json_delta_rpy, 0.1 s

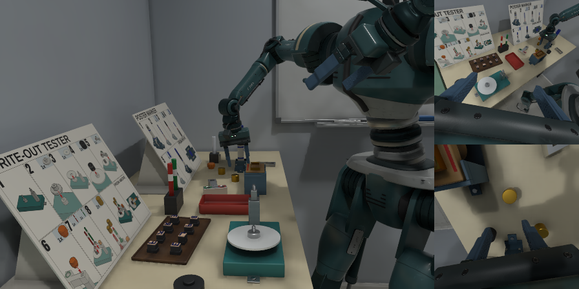R 177 -504 59, -17 0 -99, 87 -47 -15, 58. L 321 133 370, 24 -76 -61, -97 -25 -6, 110. Base. Camera 804 661 402, -41 -89 -20, -90 43 -3

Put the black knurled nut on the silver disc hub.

{"right": {"position": {"x": -14.5, "y": -2.0, "z": -1.9}, "rotation": {"roll": -0.1, "pitch": -2.2, "yaw": 1.1}}}
